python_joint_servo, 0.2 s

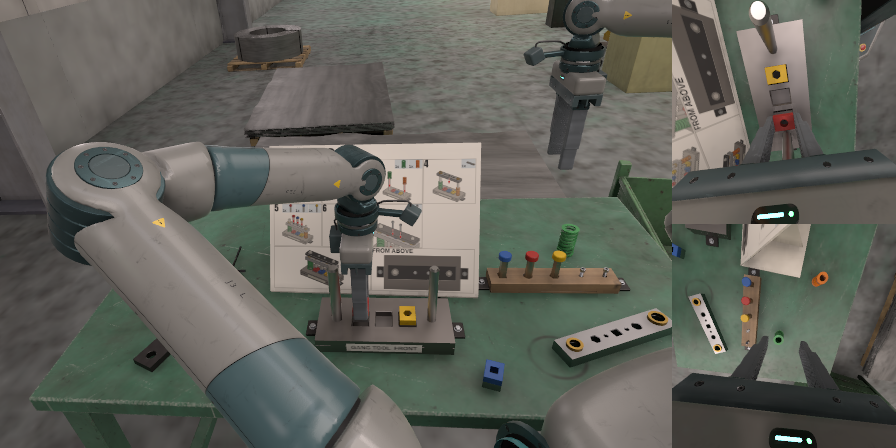R joints 137 34 -125 86 -53 90 -31, 616 -268 1088, 0 -1 -100, 94 -34 0, 58. L joints 126 37 -118 118 -67 73 -39, 511 178 926, 0 1 -100, -94 35 1, 36. Torso joints 561. Base. Camera -66 335 1485, 82 -18 -54, -25 -97 -7
right.servo_j([2.391, 0.602, -2.182, 1.502, -0.925, 1.563, -0.537])
right.gripper.move(0.058)
left.servo_j([2.191, 0.647, -2.068, 2.064, -1.176, 1.282, -0.688])
left.gripper.move(0.036)
torso.move(0.561)
base.move(0.000, 0.000, 0.000)

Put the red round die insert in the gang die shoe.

left.servo_j([2.183, 0.648, -2.072, 2.068, -1.185, 1.276, -0.679])
left.gripper.move(0.000)
